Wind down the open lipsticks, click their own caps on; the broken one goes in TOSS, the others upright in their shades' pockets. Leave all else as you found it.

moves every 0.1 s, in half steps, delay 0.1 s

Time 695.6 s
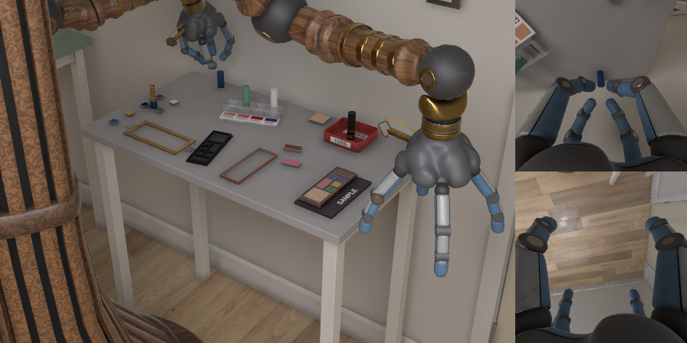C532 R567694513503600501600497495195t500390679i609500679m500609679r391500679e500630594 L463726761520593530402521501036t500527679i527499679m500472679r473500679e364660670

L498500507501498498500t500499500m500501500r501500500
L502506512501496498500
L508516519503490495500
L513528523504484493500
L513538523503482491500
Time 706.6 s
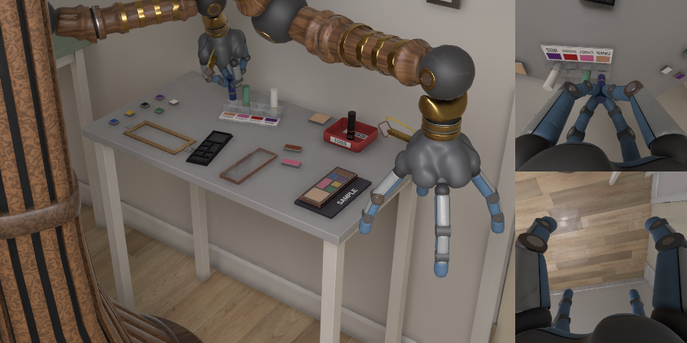C532 R568694513503600501600497495195t500390679i609500679m500609679r391500679e500630594 L476726725513592537416530456013t500516678i517500679m501483678r484500677e362660665

hold
Li457500466m499541468
L496500501
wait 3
L496504501
L495508504498498499500
L495510504496498499500
L497512503498500499500
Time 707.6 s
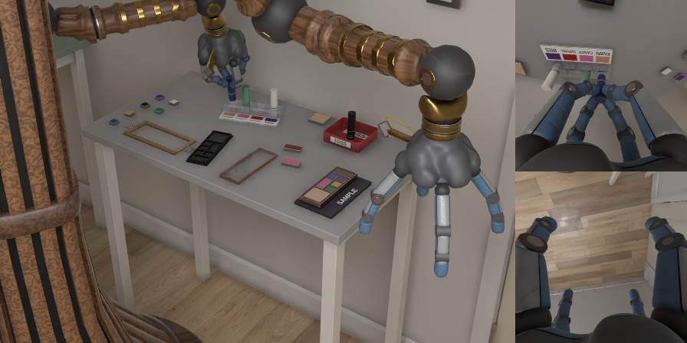C532 R568694513503600501600497495195t500390679i609500679m500609679r391500679e500630594 L476727725513592536416529454013t500516678i517500679m501483678r484500677e362660665

L497512503
L497510503498500501500
L497510505494500502500
L498510507492500502500
L500510508489500503500
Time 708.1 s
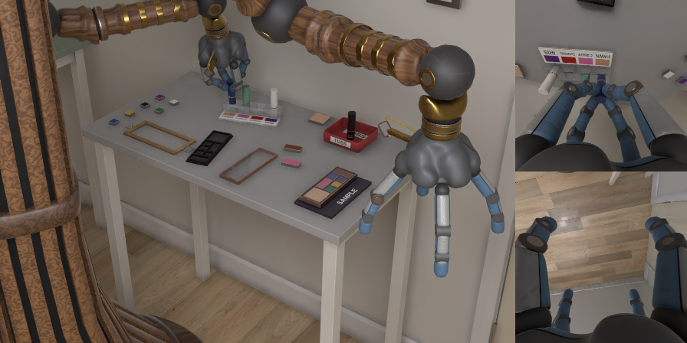C532 R568694513503600501600497495195t500390679i609500679m500609679r391500679e500630594 L476730726513594532416527454013t500516678i517500679m501483678r484500677e364661664

L501508510487500504500
L501508510489500503500
L498508509489500505500
L498508509489500505500
L498510509490498503500
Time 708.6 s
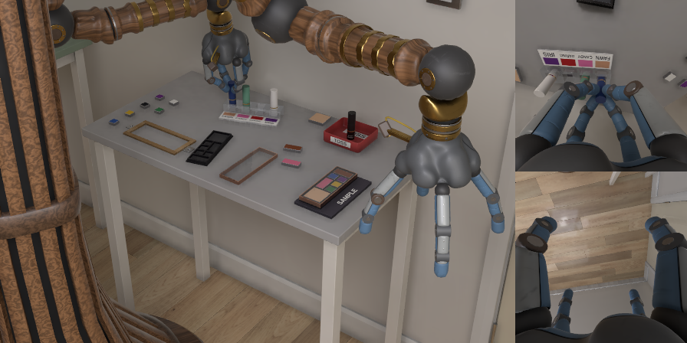C532 R568694513503600501600497495195t500390679i609500679m500609679r391500679e500630594 L477732728508598520414518451013t500516678i517500679m501483678r484500677e372662662

L497510505494498502500
L497508503496500501500
hold
L496502501
hold
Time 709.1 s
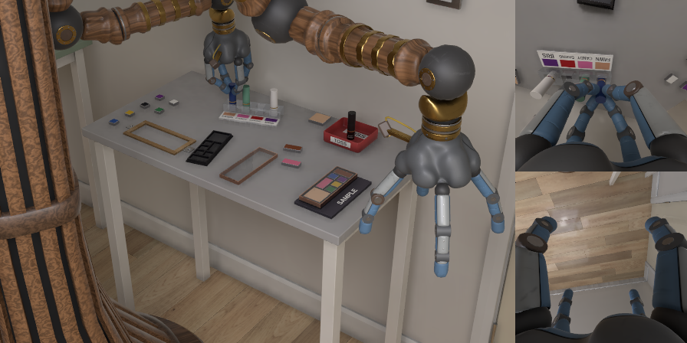C532 R568694513503600501600497495195t500390679i609500679m500609679r391500679e500630594 L477733729507599515414514450013t500516678i517500679m501483678r484500677e377663662

hold
Lt500485491i476500485m499523486r521500487
L496500501t500499500i499500500m500501500r501500500
L496498501t500501500i501500500m500499500r499500500
Lt500501499i501500499m500499499r499500499
L496498499t500501499i501500499m500499499r499500499
Lt500502499i502500499m500498499r498500499
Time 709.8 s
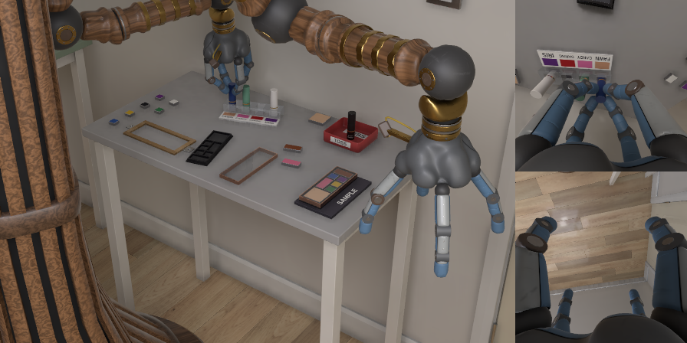C532 R568694513503600501600497495195t500390679i609500679m500609679r391500679e500630594 L477733729507599516414514450019t500519678i520500679m501481678r481500677e377663662

L496500501t500503500i503500500m500497500r497500500
L496496501t500502500i502500500
L496486501i502500500r498500501
L494472500501500498500t500504501i504500500m499496501r496500501
L484454490505500490500t500506501i505500500m499495501r494500501
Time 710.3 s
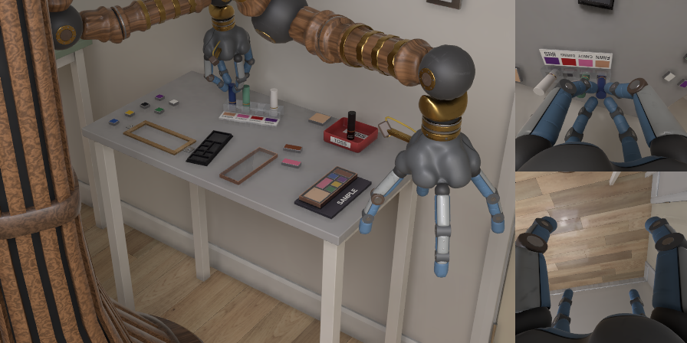C532 R568694513503600501600497495195t500390679i609500679m500609679r391500679e500630594 L477730729507599516414514451024t500522678i523500679m501478678r478500678e377663662

L471438480509500483500
L451436469508500479500i503500500m500497500e443492498
L437440456508500479500e429486492
L430448448507500483500
L429458444505502488500
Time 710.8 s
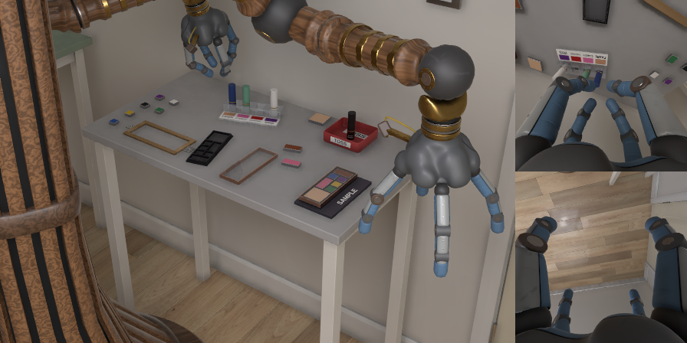C532 R567694513503600501600497495195t500390679i609500679m500609679r391500679e500630594 L467713720523595522418531452035t500528679i528500679m500473679r473500679e353658662

L442478455502502493500
L462498470
L479508485
L488506495500500500500
hold
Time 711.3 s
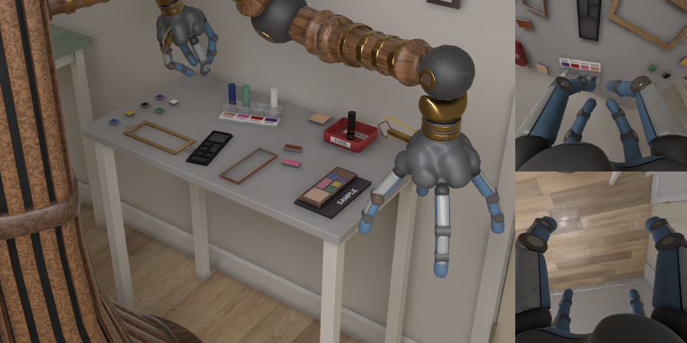C532 R568694513503600501600497495195t500390679i609500679m500609679r391500679e500630594 L456709711527593524419535453035t500528679i528500679m500472679r473500679e333650660

L496504499
hold
hold
hold
hold
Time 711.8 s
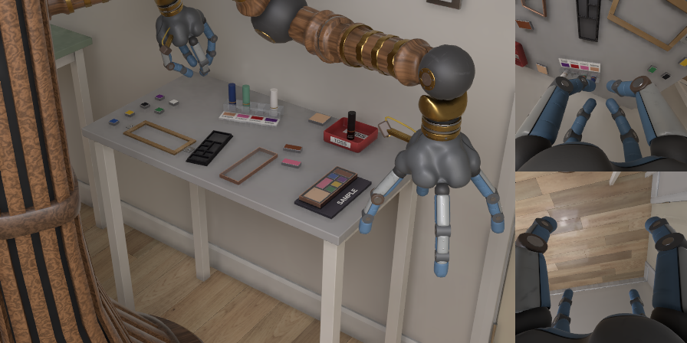C532 R568694513503600501600497495195t500390679i609500679m500609679r391500679e500630594 L456709711527593524419535453036t500528679i528500679m500472679r473500679e332650660

hold
hold
hold
hold
hold
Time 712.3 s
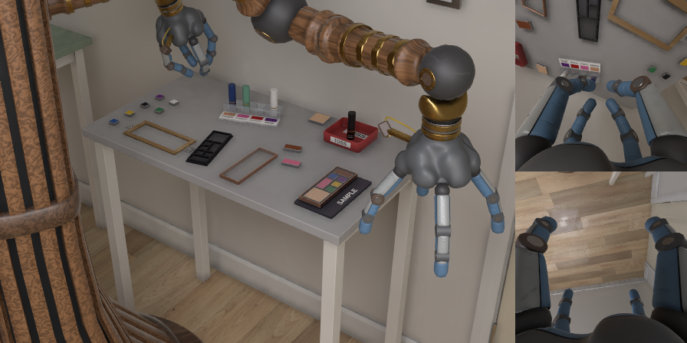C532 R568694513503600501600497495195t500390679i609500679m500609679r391500679e500630594 L456709711527593523419535453036t500528679i528500679m500472679r473500679e332650660

done
